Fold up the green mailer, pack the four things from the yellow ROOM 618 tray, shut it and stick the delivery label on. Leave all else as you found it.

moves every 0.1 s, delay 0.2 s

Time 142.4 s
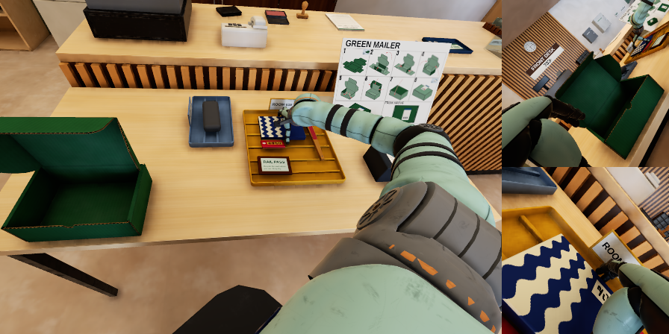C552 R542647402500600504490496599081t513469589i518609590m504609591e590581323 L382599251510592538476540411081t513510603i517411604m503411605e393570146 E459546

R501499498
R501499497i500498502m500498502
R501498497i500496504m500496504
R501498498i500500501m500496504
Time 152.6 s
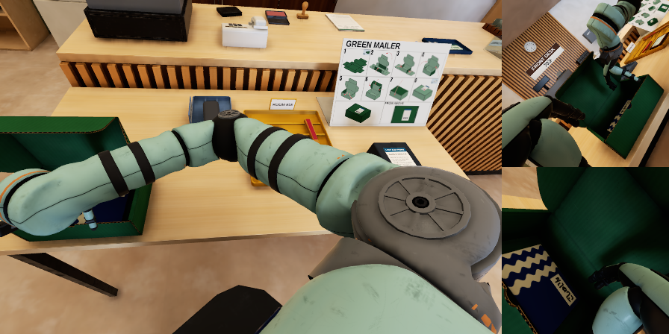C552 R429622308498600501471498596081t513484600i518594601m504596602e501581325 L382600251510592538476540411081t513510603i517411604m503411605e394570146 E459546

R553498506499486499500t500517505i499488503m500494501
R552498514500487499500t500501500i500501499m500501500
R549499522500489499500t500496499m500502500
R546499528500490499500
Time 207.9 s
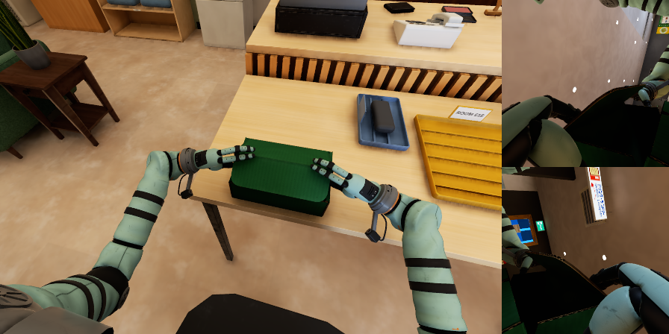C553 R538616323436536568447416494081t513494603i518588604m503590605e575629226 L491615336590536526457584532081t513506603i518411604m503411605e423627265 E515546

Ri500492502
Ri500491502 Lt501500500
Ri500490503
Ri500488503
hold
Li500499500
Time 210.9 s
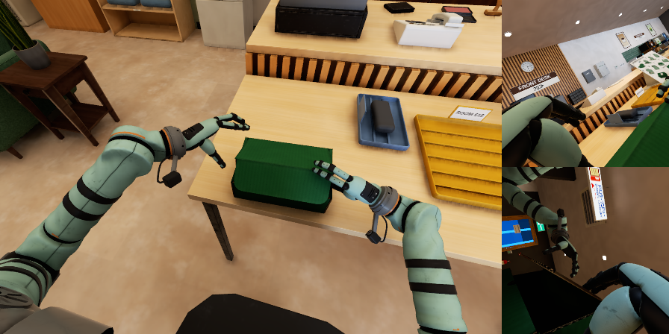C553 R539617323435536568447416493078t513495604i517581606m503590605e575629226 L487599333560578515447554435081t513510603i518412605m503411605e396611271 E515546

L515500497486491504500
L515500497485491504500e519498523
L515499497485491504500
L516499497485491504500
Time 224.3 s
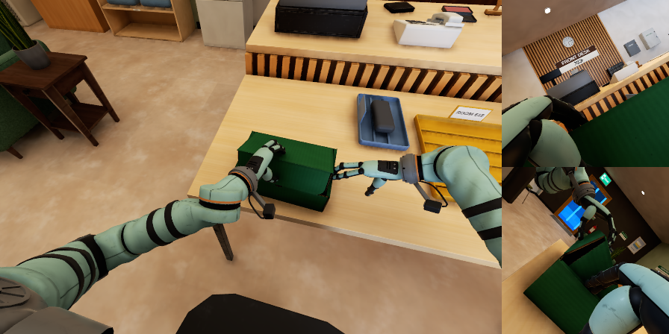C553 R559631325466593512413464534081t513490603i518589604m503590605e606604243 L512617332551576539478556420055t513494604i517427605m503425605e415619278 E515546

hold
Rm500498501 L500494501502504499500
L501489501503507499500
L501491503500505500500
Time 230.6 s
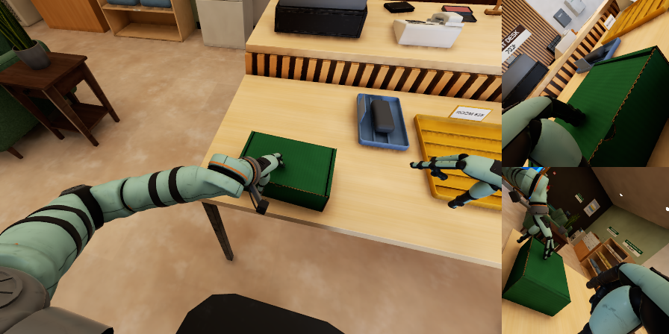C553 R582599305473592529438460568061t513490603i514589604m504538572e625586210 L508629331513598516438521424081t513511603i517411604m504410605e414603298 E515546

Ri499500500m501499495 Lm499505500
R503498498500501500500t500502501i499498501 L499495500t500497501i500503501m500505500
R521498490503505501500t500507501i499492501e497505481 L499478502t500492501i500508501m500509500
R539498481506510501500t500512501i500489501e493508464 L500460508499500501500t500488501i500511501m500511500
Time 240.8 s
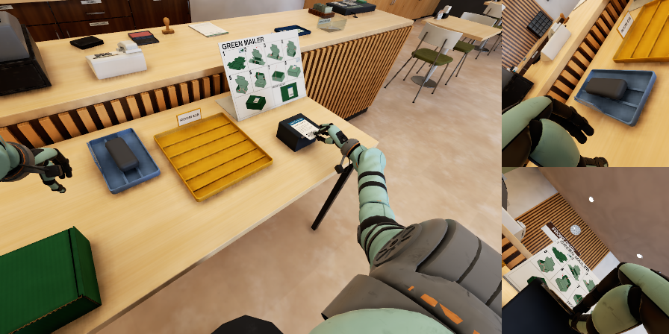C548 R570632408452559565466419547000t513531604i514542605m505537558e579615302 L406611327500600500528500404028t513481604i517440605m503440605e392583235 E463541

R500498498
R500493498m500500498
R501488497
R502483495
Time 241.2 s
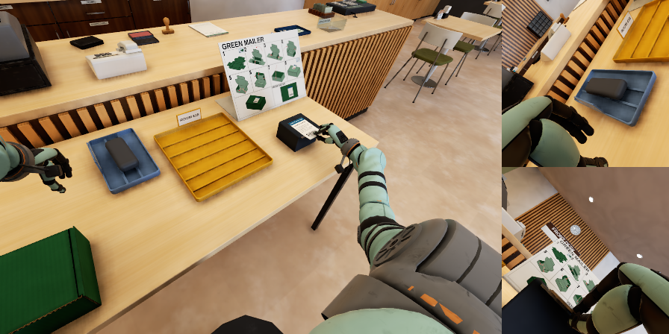C548 R570631408452559565466419547000t513531604i514542605m505537556e579615302 L406611327500600500528500404028t513481604i517440605m503440605e392583235 E463541

R503480494i501495498m500501498
R503478494
R503477495
R503477495
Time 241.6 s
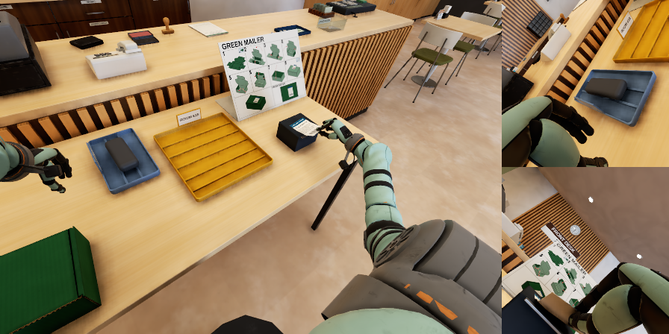C548 R571625407452559565465419548000t513532604i515540605m505538553e581616299 L406611327500600500528500404028t513481604i517440605m503440605e392583235 E463541

R503476494
R503472493503500502500
R504470493505500503500
R505469493506500504500
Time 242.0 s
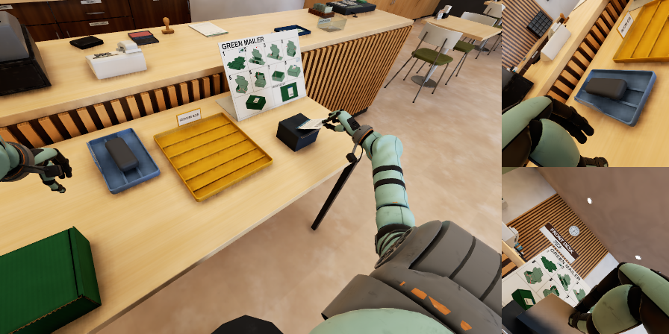C548 R572615405452559566466419547000t513532604i515540605m505538553e586614297 L406611327500600500528500404028t513481604i517440605m503440605e392583235 E463541

R505470493506500505500
R502481495
R500492497
hold
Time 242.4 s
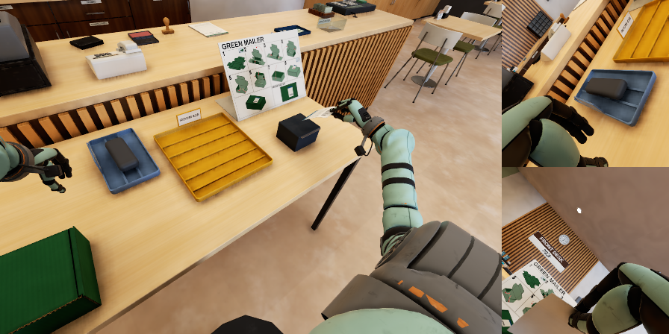C548 R574602403449550570471414541000t513532604i515540605m505538553e588614295 L406611327500600500528500404028t513481604i517440605m503440605e392583235 E463541

hold
R500498499e503497501
Re511492498
Re518489496
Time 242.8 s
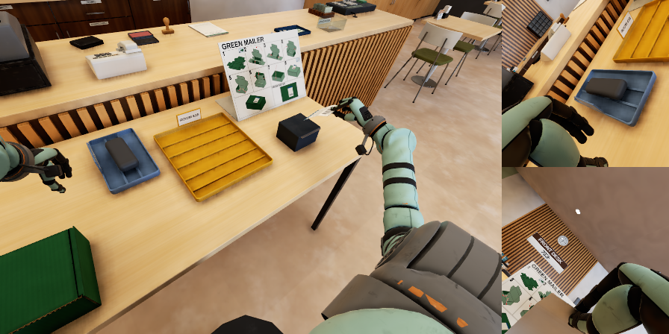C548 R574602402449550570471413541000t513532604i515540605m505538553e589613294 L406611327500600500528500404028t513481604i517440605m503440605e392583235 E463541

R500498498e519487496
R487498489e514495487
R469497475t502508498i500497499e509505476
R459497467e507509471
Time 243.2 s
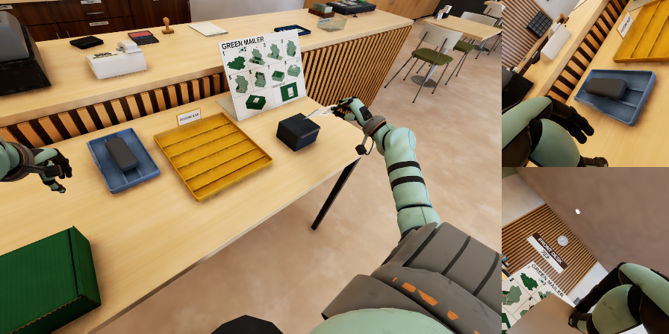C548 R572602401449550570471414541000t513532604i515540605m505538553e596610290 L406611327500600500528500404028t513481604i517440605m503440605e392583235 E463541

R457497466501500500500e507506473
R457497466
R457497467500500500500
R457496468500501500500
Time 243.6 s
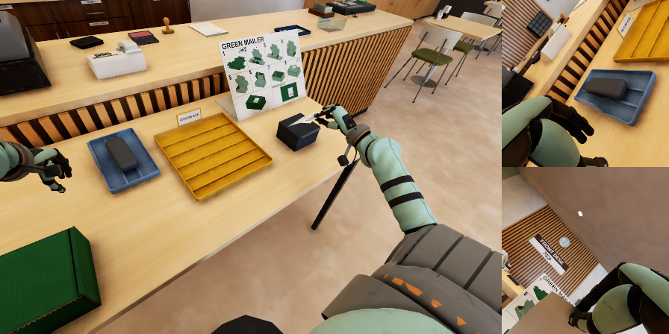C548 R556601389450550571471414541000t513533604i514541605m505538553e600611281 L406611327500600500528500404028t513481604i517440605m503440605e392583235 E463541

R456496467501500501500e528465503
R456496466e522462514
R457496467e512471519
R457497468500501500500e501485521
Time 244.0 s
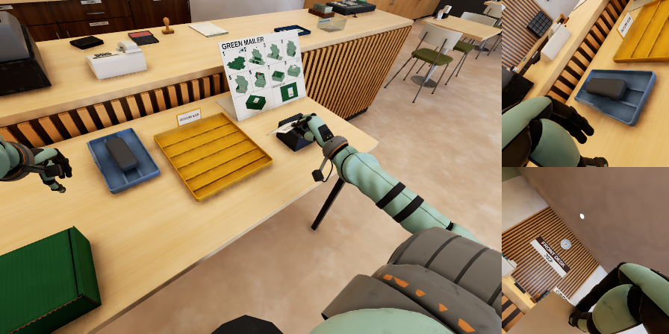C547 R534601373451550571472413541000t513533604i514542605m505538553e612597279 L406611327500600500528500404028t513481604i517440605m503440605e392583235 E463541

R456498469e492498523
R456498470e485510522
R455499472500500500500e477520522
R453499474e469527521
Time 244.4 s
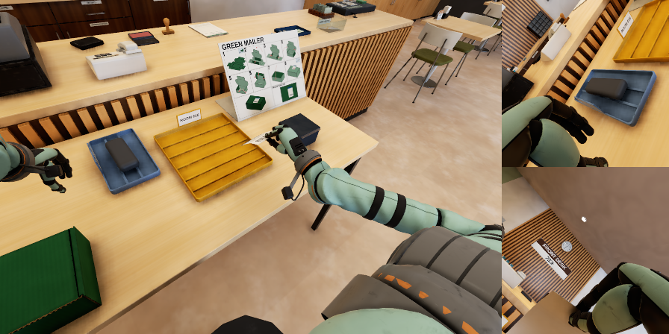C548 R515601360452550572472413541000t513533604i514542605m505538553e610595288 L406611327500600500528500404028t513481604i517440605m503440605e392583235 E463541

R452499475500500500500e462533517
R452499477e456535513
R451499478500500500500e451535510
R451500479t503508497e447533506
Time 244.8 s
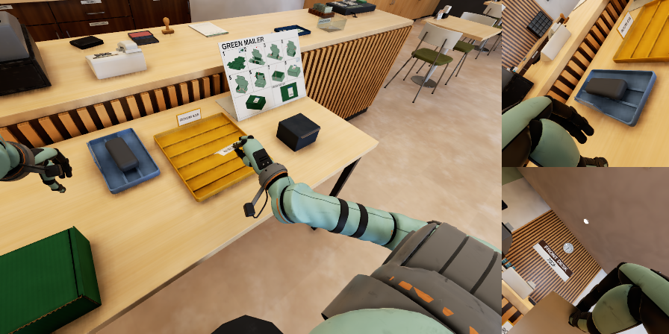C548 R496601351453549573473413542000t513533604i514542605m505538553e599606294 L406611327500600500528500404028t513481604i517440605m503440605e392583235 E463541

R451500479500500500500e444530501
R451500479500501500500e443525497
R451500479e443520494
R451500479e445516492
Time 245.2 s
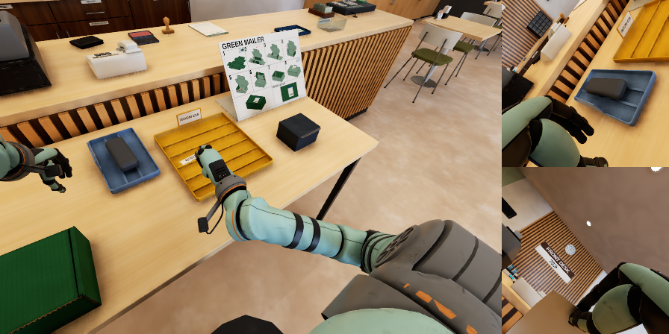C548 R475602342454550573474413542000t513533604i514542605m505538553e576621296 L406611327500600500528500404028t513481604i517440605m503440605e393583235 E463541

R451500479500500500500e446511490
R452500479
R452500479499500500500
R467500485e466497499
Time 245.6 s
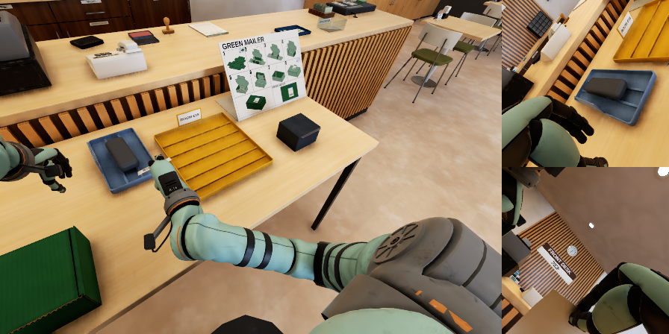C547 R452603333455550574474413542000t513533604i514542605m505538553e551629292 L406611327500600500528500404028t513481604i517440605m503440605e393583235 E463541

R488499494
hold
hold
hold
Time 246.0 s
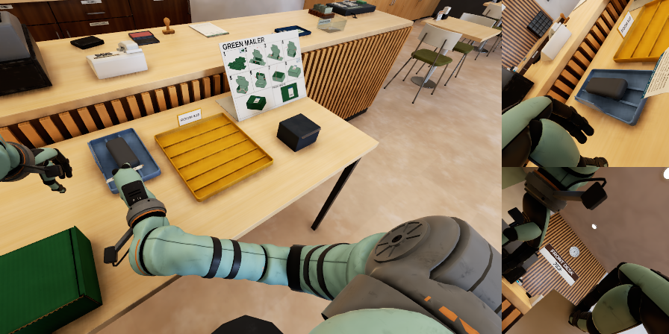C547 R441603328455550574474414543000t513533604i514542605m505538553e537628290 L406611327500600500528500404028t513481604i517440605m503440605e393583235 E463541

hold
hold
R502500501
hold
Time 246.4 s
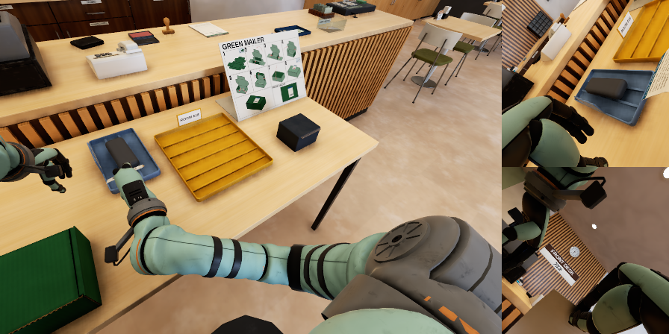C547 R441603328455550574474414543000t513533604i514542605m505538553e537628290 L406611327500600500528500404028t513481604i517440605m503440605e393583235 E463541

hold
hold
hold
B499504500
B495513500
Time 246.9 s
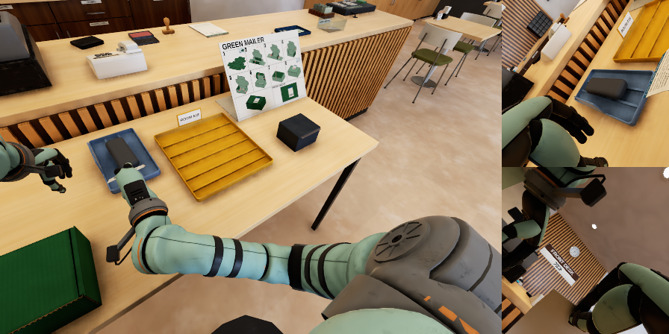C547 R441603329455550574474414543000t513533604i514542605m505538553e537628290 L406611327500600500528500404028t513481604i517440605m503440605e393583235 E463541

B491524501
B487535502
B483544502
B481551502
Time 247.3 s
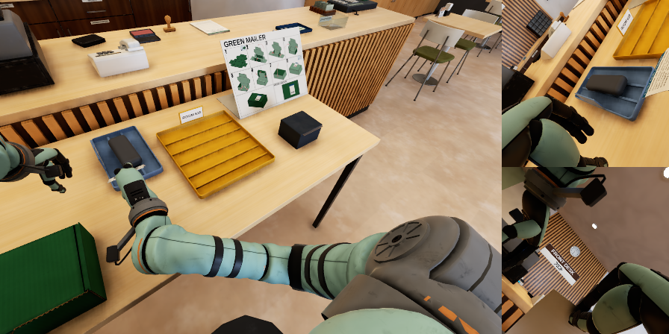C548 R441604328455551573474414543000t513533604i514542605m505538553e536628288 L406611326500600499528500404028t513481604i517440605m503440605e391583233 E463541

B480556502
B478559502
B478559502
B479556502
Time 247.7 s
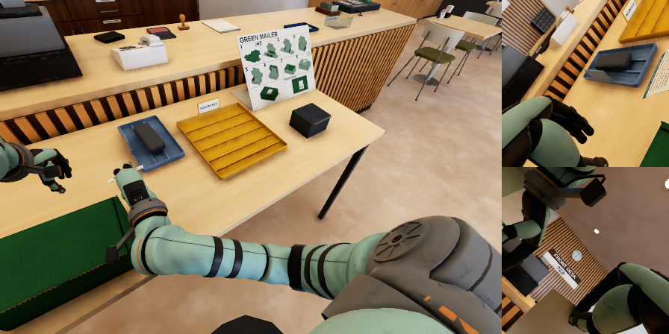C547 R441603329455550574474414543000t513533604i514542605m505538553e537628290 L406611327500600500528500404028t513481604i517440605m503440605e393583235 E463541

B481550502
Rt501507497 B484543502
B488535501
B491524501
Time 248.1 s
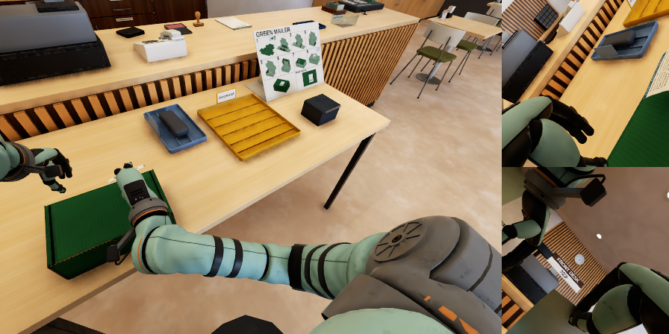C547 R442603329455550574473413543000t513533604i514542605m505538553e537628290 L406611328500600500528500404028t513481604i517440605m503440605e393584235 E463541

B495512500
hold
hold
hold
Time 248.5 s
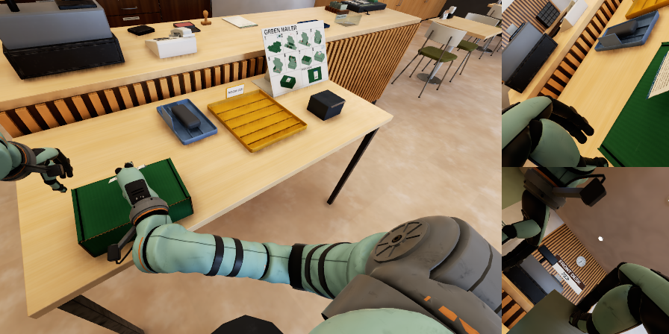C547 R442603330455550574473414543000t513533604i514542605m505538553e539628292 L407611328500600500528500404028t513481604i517440605m503440605e395584237 E463541

hold
R499497497501500500500
hold
hold
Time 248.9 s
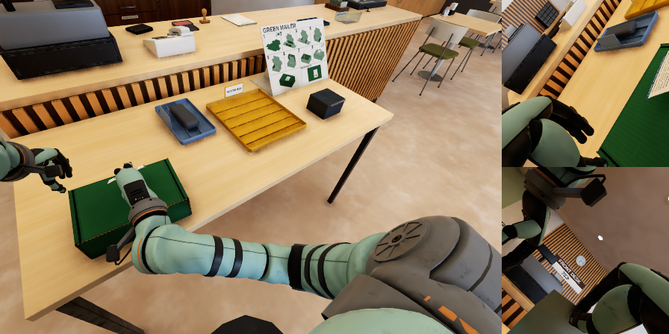C548 R441604329455550574474414543000t513533604i514542605m505538553e537628290 L406611327500600500528500404028t513481604i517440605m503440605e393583234 E463541

R502499500
hold
hold
E510500
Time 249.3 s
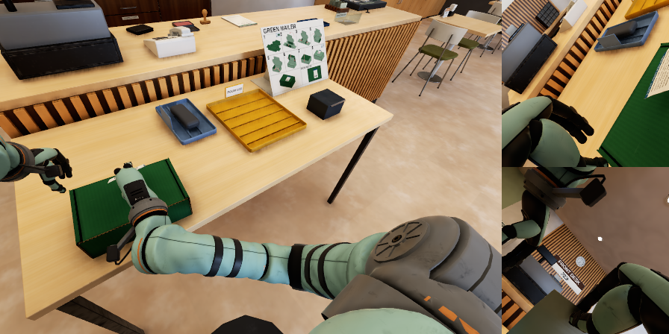C547 R441603329455550574474413542000t513533604i514542605m505538553e538628290 L406611327500600500528500404028t513481604i517440605m503440605e393583235 E463541

E534501
E567502
E597503
E613503
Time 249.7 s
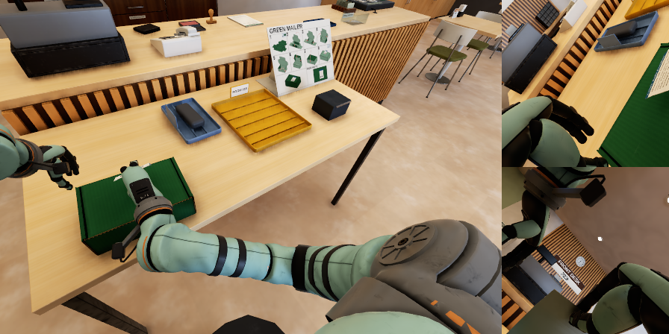C548 R446603331458550576476413544000t513533604i514542605m505538553e540628289 L411611332500600500524500403028t513481604i517440605m503440605e393583240 E466541

E612503
E592503
E558502
Rt501506497
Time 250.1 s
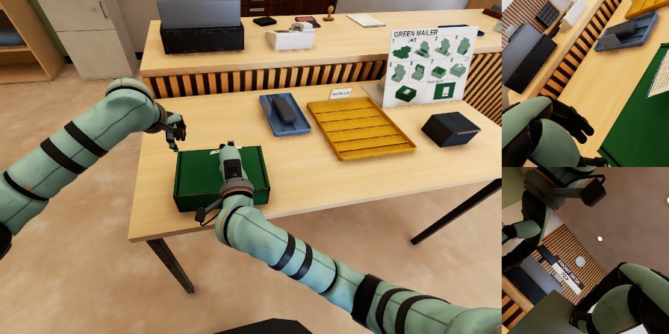C550 R496603344495550587497413550000t513533604i514542605m505538553e562627265 L463610360500600500479500402028t513481604i517440605m503440605e409583284 E491542

Rt502507497i501496498
Rt502506497i501497499
hold
hold
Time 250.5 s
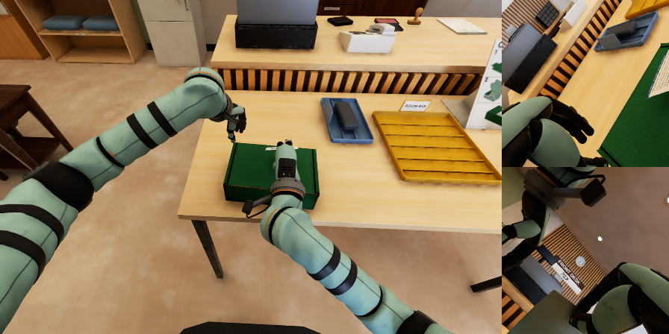C550 R518602342512550586507413549000t513533603i514541605m505538553e568627252 L490610364500600500461500408028t513481604i517440605m503440605e421582301 E503543

hold
R500510500500499504500 L520501495500498500500
R501521501501498508500 L539504491500495500500
R502524500502498507500 L547505490500494500500
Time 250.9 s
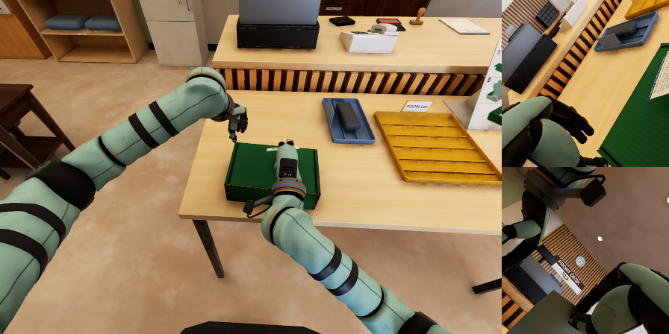C550 R519602342512550586507413549000t514532603i515541605m505538553e568627252 L490610364500600500460500408028t513481604i517440605m503440605e421582301 E503543

R501523498503498505500t502508498 L547505490501494500500
R500521497504499502500 L546504490501494500500
R499519496504500500500i500497498 L541504490500495500500
R499518495505500500500 L525502493
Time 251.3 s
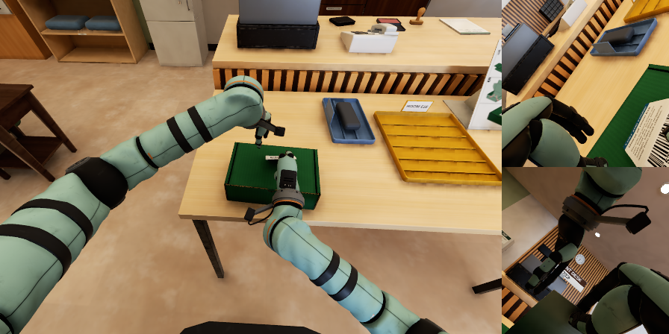C550 R518614343505547588514413546000t514533603i515541605m505538553e571628248 L511613360500600500469500405028t513481604i517440605m503440605e441583303 E503543

R499518496506501500500 L508499497501499500500
R499517497507501499500
R498514497507501499500
R499508497505500499500
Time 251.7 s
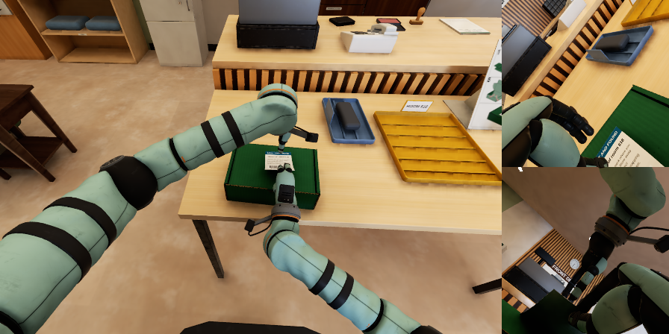C550 R518621342506541591515409540000t514533603i514541605m505538553e571629246 L520614358500600500473500404028t513481604i517440605m503440605e447582303 E503543

hold
R500499499500500500500
hold
hold
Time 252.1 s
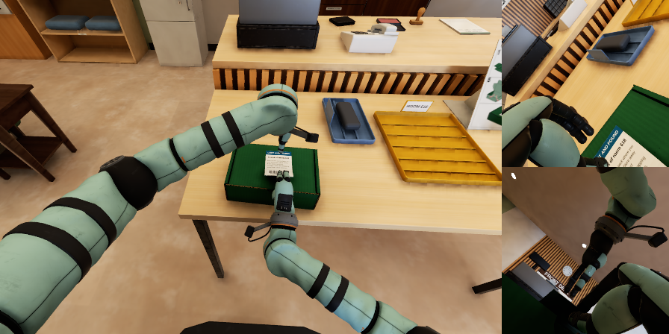C550 R518625341506534594513407533000t514533604i514541605m505538553e571629246 L521614358500600500473500404028t513481604i517440605m503440605e448583303 E503543

hold
R499498499
R498498499 L500498498
hold
hold
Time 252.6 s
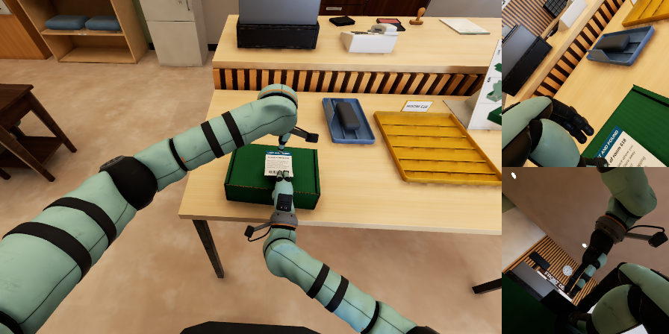C550 R518625341507534594514407533000t513533603i514541605m505538553e571629246 L520614358500600500473500404028t513481604i517440605m503440605e448583303 E503543

hold
L497517500
L495535500
L496530500
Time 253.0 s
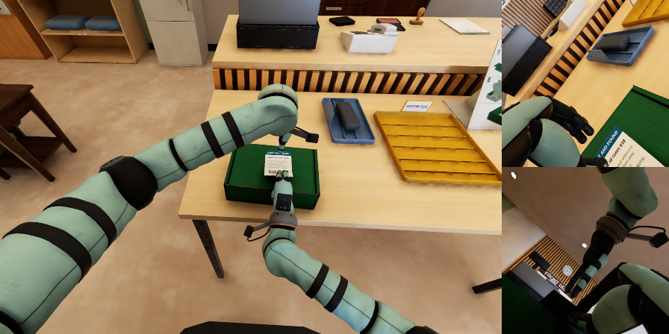C550 R518625341507534594514407533000t513533603i514541605m505538553e571629246 L520615358500600500473500404028t513481604i517440605m503440605e447584303 E503543

L498518499
L499512498
L500510499
L500507499
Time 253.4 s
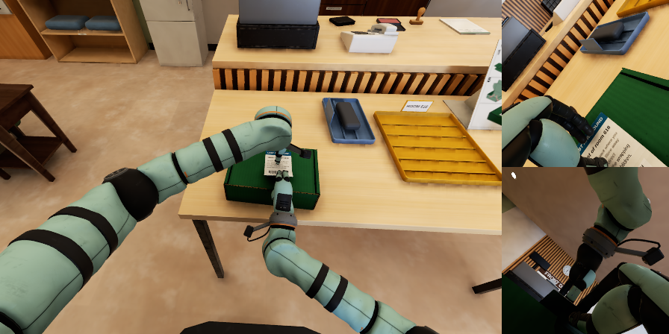C550 R518625341507534594514407533000t513532604i514541605m505538553e571629246 L519627358500600500473500404029t513482604i517440605m503440605e447589300 E503543

L499507499
Lt501498501i501499501
R500497499 Lm500499501
Rt501507498i500498499 Lt501498500i501498501m500498501
